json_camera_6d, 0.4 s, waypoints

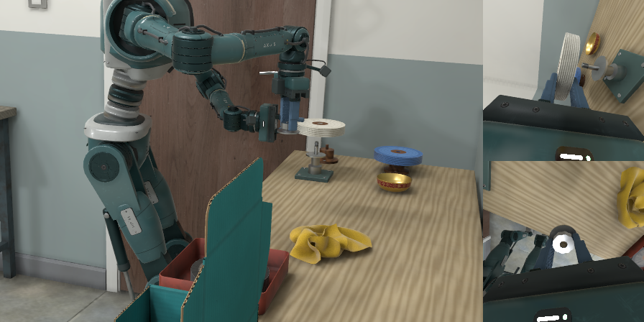R 118 -92 1648, -4 96 26, 36 26 -90, 36. L 176 -107 2000, 97 10 -24, -4 96 26, 25. Base. Camera 559, 4 -96 -26
{"right": {"position": [0.118, -0.092, 1.648], "rotation": [0.931, -0.062, 0.360, 0.364, 0.255, -0.896], "gripper": 0.036}, "left": {"position": [0.176, -0.107, 2.000], "rotation": [-0.260, 0.244, -0.934, -0.037, 0.964, 0.262], "gripper": 0.025}, "base": [0.000, 0.000, 0.000]}

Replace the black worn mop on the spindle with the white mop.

{"right": {"position": [0.117, -0.093, 1.648], "rotation": [0.931, -0.063, 0.360, 0.364, 0.255, -0.896], "gripper": 0.000}, "left": {"position": [0.169, -0.085, 1.985], "rotation": [-0.258, 0.243, -0.935, -0.031, 0.965, 0.260], "gripper": 0.000}, "base": [0.000, 0.000, 0.000]}
